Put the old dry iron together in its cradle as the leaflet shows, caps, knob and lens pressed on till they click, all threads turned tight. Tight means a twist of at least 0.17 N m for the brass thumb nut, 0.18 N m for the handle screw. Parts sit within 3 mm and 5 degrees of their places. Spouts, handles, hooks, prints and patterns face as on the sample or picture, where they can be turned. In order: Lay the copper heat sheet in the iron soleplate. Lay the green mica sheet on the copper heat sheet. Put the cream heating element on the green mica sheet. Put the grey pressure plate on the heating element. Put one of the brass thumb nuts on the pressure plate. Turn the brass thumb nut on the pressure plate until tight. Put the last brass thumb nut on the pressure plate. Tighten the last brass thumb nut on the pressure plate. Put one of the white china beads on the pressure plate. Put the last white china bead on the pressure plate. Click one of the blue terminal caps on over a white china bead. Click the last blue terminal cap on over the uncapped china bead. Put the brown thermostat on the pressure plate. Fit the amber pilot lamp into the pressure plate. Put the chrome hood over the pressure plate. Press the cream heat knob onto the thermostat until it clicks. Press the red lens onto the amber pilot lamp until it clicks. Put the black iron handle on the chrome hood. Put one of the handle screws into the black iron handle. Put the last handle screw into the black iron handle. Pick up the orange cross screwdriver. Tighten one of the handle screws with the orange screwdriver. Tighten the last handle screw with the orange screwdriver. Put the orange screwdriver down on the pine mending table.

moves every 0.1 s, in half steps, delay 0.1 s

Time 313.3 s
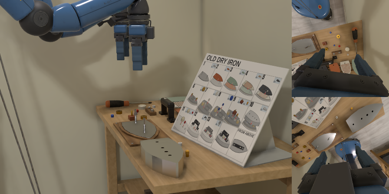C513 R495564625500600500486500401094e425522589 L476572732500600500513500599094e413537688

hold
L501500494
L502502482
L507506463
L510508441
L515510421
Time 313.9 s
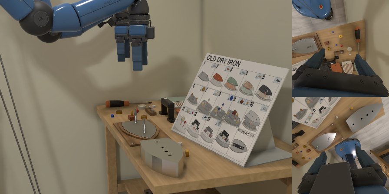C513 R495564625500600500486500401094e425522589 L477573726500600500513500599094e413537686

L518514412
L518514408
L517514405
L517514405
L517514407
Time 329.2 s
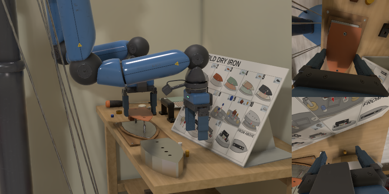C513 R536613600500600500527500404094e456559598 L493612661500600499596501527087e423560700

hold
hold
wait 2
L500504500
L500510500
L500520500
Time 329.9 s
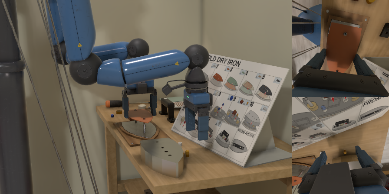C513 R536613600500600500527500404094e456559598 L492614661500600499596501527087e423560700

L499530502
L500534500
L500534500
L500524500
L500514500500500500510
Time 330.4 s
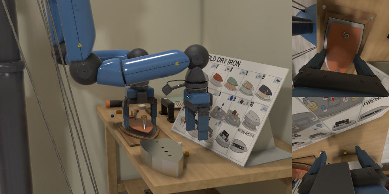C513 R536613600500600500527500404094e456559598 L492622661499600500596501527087e423560700

L500506500500500500504
hold
hold
hold
hold
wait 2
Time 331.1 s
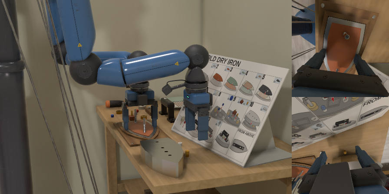C513 R536613600500600500527500404094e456559598 L493624661499600499596501527091e423560700

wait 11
L500486500
L500470503500498500500
L506448519500492500500
L513434540500484500500
L522442561500474500500
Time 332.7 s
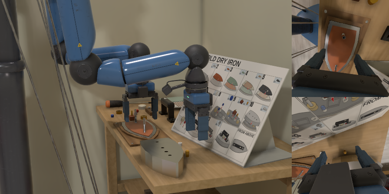C513 R536613600500600500527500404094e456559598 L493615664500600499595501531091e423560700

L527456580500468500500
L531472588502464501500
L533484592503462500500
L533490595503462500500
L533494595500462500500
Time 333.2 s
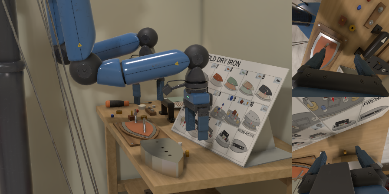C513 R536613600500600500527500404094e456559598 L501606687500600499580500559091e423560701

L535496594500462500500
L533496595503464500500
L533498595503464500500
L535496594503462500500
L533496595503462500500
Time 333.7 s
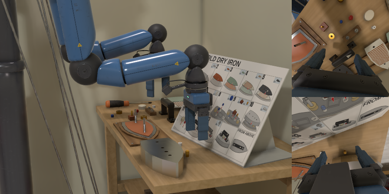C513 R536613600500600500527500404094e456559598 L510605713500600499555501584091e431559703

L533496595500462500500
L533496595500462500500
L533496595503464500500
L533496592503464500500
L533496592500464500500
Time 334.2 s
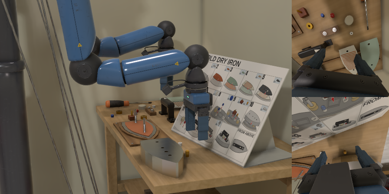C513 R536613600500600500527500404094e456559598 L520604739500600500522500598091e444556710

L533500592500462500500
L533506592503462500500
L534516591503464500500
L533528585501466498500
L531548568501472498500
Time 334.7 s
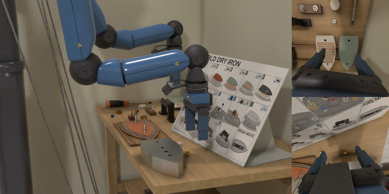C513 R536613600500600500527500404094e456559598 L530607767500600500483500599091e461546726

L526562549500480500500
L518552526500488500500
L510534507
L503518500
hold
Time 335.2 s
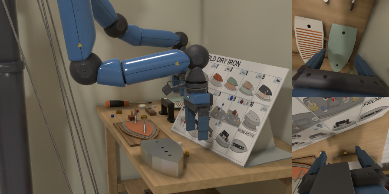C513 R536613600500600500527500404094e456559598 L534619774499600499473501596091e469539733

hold
hold
hold
hold
hold
L501504498
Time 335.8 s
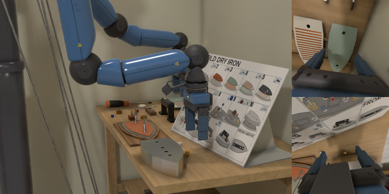C513 R536613600500600500527500404094e456559598 L534619774500600499473500596091e469539733

L500512497
L500520497
L500526497
L500522500
L500514500
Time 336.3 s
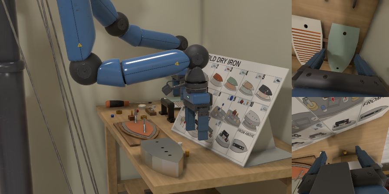C513 R536613600500600500527500404094e456559598 L534623773500600499473501596091e470537734

L500506500
hold
hold
L500500500501500498485
L500500500
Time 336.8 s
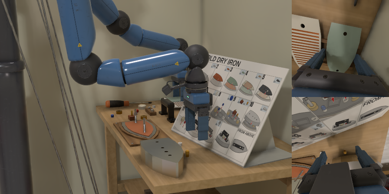C513 R536613600500600500527500404094e456559598 L534625773500600500473500596091e471536734

hold
hold
hold
hold
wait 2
L498486499
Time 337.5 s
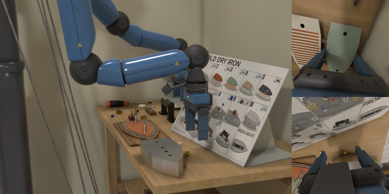C513 R536613600500600500527500404094e456559598 L534625773501600500473500596087e471537734

L498468496
L495446484500508500500
L485432464499516502500
L477440440499526502500
L471456423500534500500
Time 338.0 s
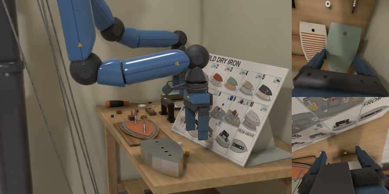C513 R536613600500600500527500404094e456559598 L532613768500600500481500598087e462546726

L468472413500538500500
L468484413500538500500
L466494412499538502500
L467498410499538502500
L467500410500538500500
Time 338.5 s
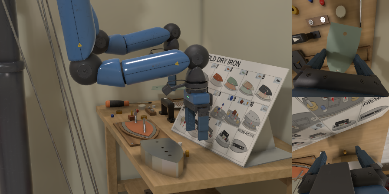C513 R536613600500600500527500404094e456559598 L523607744500600500517500599087e448555713

L467500410500538500500
L466500412499538502500
L466498412499536502500
L466498412498536499500
L466500412498538499500
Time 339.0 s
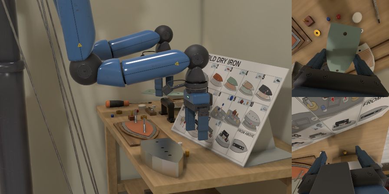C513 R536613600500600500527500404094e456559598 L515607722500600501547499588087e437558705

L468500413499538502500
L469498412499536502500
L469498412497536500500
L466500412497538500500
L467500410500538500500
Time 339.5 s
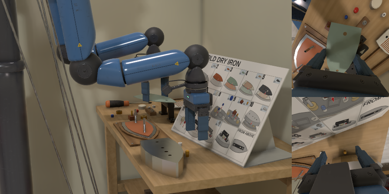C513 R536613600500600500527500404094e456559598 L506607697500600500575500566087e427560701

L469498412500536500500
L467500410497536500500
L466502412497536500500
L469502414500528500500
L473504422500520500500
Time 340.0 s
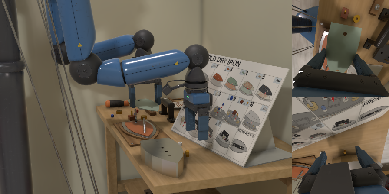C513 R536613600500600500527500404094e456559598 L496607670500600500595500532087e423560700

L483510450497510500500
L492514477
L497510490
L500504497500500500500
hold
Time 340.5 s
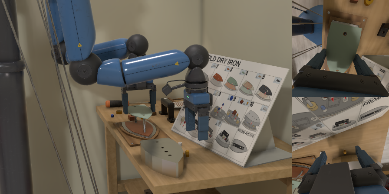C513 R536613600500600500527500404094e456559598 L492610660500600499597500526087e423560700

hold
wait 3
L500500500
L502502501
L502506501
L500508500
